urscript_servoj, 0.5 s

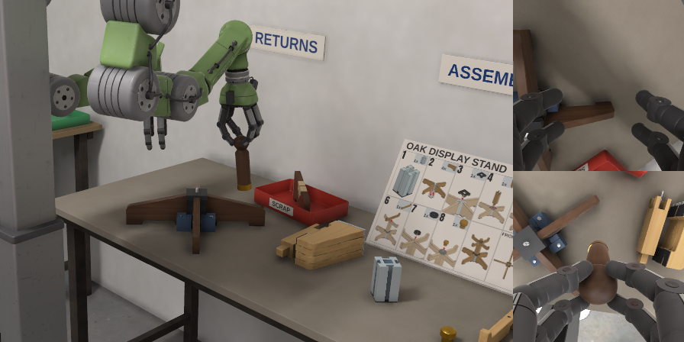R joints -15 -20 84 48 122 139 -143, 498 -108 277, 9 -6 -99, 21 -97 8, 11, tips 19 -12 145, 18 14 145, -18 16 146, -18 -17 146. L joints -1 -24 67 68 132 126 -1, 496 202 212, 17 5 -98, 72 68 16, 69, tips 19 43 147, 18 -42 147, -18 -43 147, -18 43 147. Torso joints 833. Base. Camera -797 -1185 758, 74 59 -32, 63 -77 5
servoj([-0.2591, -0.3411, 1.4715, 0.8425, 2.1212, 2.4341, -2.4945]) # right
rq_move(233) # right
set_thumb([0.019, -0.012, 0.145]) # right
set_index([0.018, 0.014, 0.145]) # right
set_middle([-0.018, 0.016, 0.146]) # right
set_ring([-0.018, -0.017, 0.146]) # right
servoj([-0.0240, -0.4144, 1.1625, 1.1827, 2.3113, 2.1939, -0.0117]) # left
rq_move(115) # left
set_thumb([0.019, 0.043, 0.147]) # left
set_index([0.018, -0.042, 0.147]) # left
set_middle([-0.018, -0.043, 0.147]) # left
set_ring([-0.018, 0.043, 0.147]) # left
set_torso([0.833])
set_base([0.000, 0.000, 0.0000])

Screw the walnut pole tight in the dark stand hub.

servoj([-0.4998, -0.0446, 1.3093, 0.6383, 2.2019, 2.4334, -2.5272]) # right
rq_move(255) # right
set_thumb([0.018, -0.002, 0.140]) # right
set_index([0.018, -0.005, 0.136]) # right
set_middle([-0.018, -0.006, 0.136]) # right
set_ring([-0.018, 0.007, 0.135]) # right
servoj([0.3010, -0.4342, 1.2104, 1.2533, 2.3915, 2.1317, -0.2849]) # left
rq_move(113) # left
set_index([0.018, -0.044, 0.147]) # left
set_middle([-0.018, -0.044, 0.147]) # left
